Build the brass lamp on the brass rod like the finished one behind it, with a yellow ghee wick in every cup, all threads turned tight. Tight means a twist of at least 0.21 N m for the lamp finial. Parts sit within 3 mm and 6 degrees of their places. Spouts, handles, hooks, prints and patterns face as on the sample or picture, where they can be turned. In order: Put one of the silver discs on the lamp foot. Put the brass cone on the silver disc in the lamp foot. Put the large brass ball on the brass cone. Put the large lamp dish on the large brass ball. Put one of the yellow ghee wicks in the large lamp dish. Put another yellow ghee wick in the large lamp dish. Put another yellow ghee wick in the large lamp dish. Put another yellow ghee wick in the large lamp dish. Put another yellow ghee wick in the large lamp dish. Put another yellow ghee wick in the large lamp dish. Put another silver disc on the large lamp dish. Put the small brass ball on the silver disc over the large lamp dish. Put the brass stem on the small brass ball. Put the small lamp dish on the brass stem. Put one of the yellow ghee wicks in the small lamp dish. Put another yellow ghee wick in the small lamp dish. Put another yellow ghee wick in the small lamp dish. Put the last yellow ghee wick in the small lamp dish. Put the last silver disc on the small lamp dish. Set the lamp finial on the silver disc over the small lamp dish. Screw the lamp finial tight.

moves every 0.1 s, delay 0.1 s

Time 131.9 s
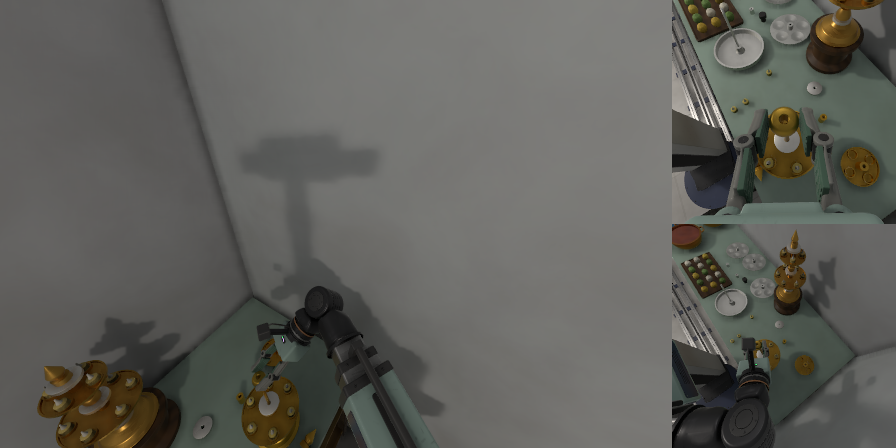C534 R456651309434564460449500586032e505618310

R499510500
R499509500
R500509500
R500510500
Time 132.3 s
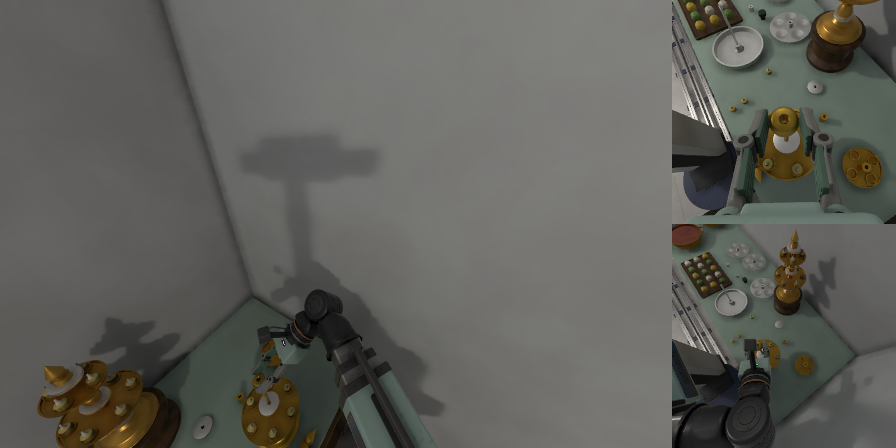C534 R456654309434564460449501586032e504620310

R500516500
R500523499
R500534499
R500543500
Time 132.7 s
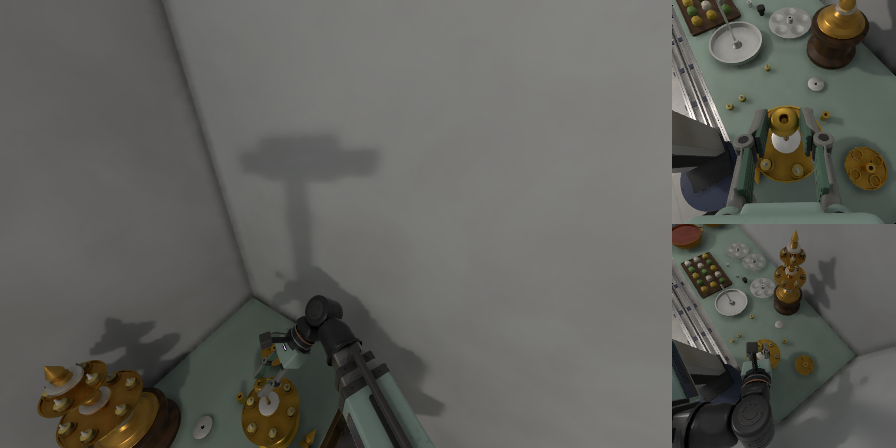C534 R456662309434564460449500586030e505627310

R499549500
R500548499
R500541499
R500531499
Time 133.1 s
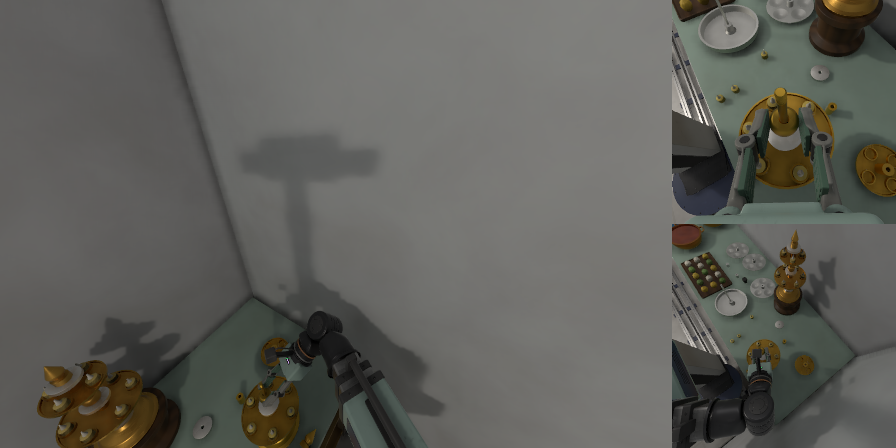C534 R455678309434564460449500586030e505640310

R500521499
R500514499
R500508499
hold
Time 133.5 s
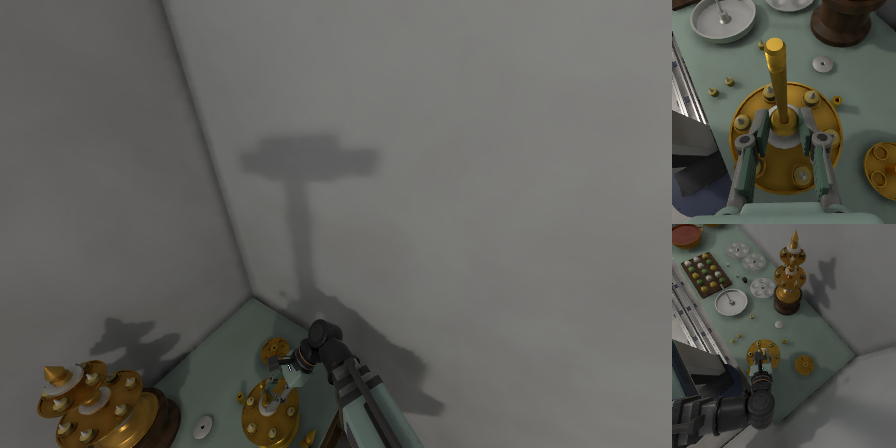C534 R456684309434564461449500586030e505645310

hold
R500500500500500500500
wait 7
R500500500500500500513
hold
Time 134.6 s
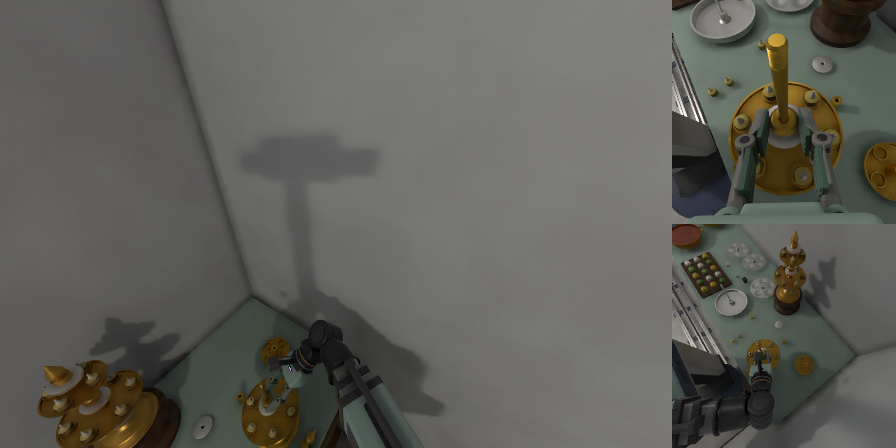C534 R456684309434564461449500586030e505645310

hold
hold
hold
R503497502
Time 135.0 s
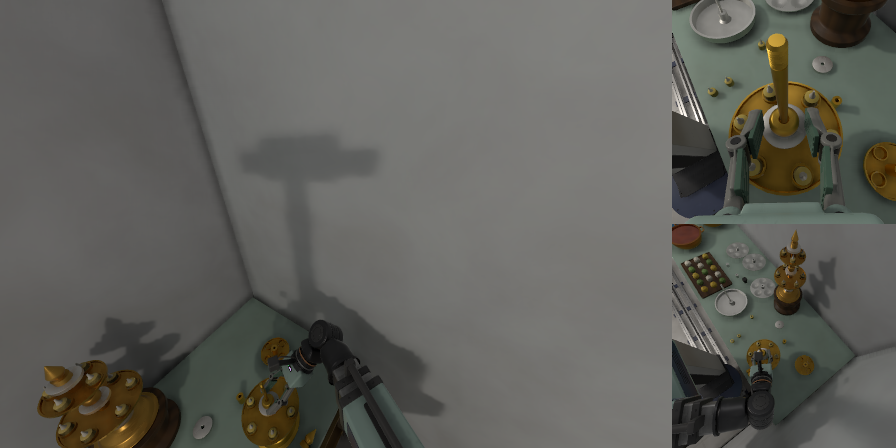C534 R456684309434564461449500586043e505645310

R508493504500500499500
R514486510
R517479517500499500500
R506478525500496500500
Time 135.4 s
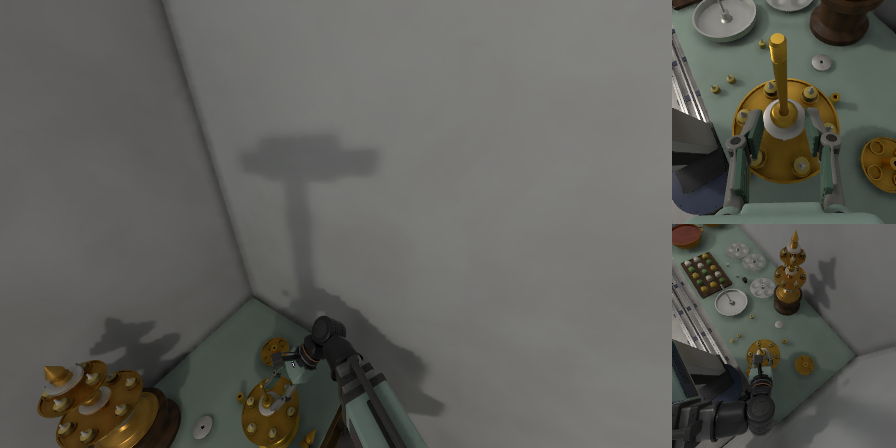C534 R460680312434564461449500586043e508641312

R485483532500493500500
R466489537500491500500
R455494538500491500500
R451500535500491500500
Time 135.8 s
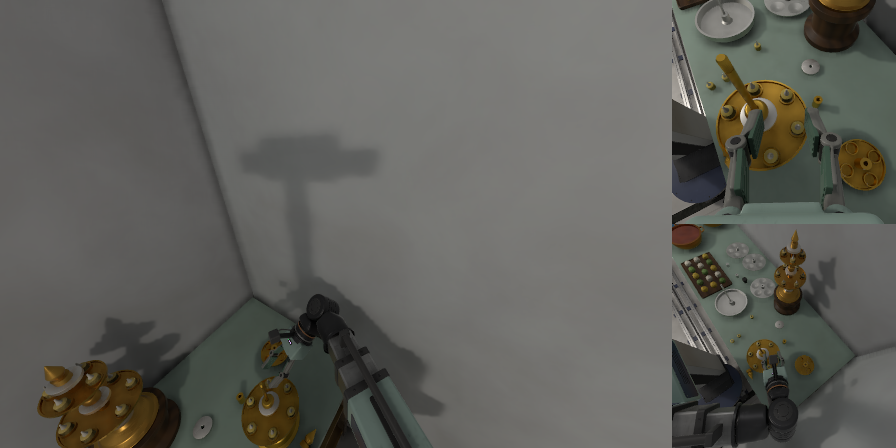C534 R451675324438564455441500581043e497637328

R449509530500491500500
R453523519500493500500
R460537506500495500500
R468547494
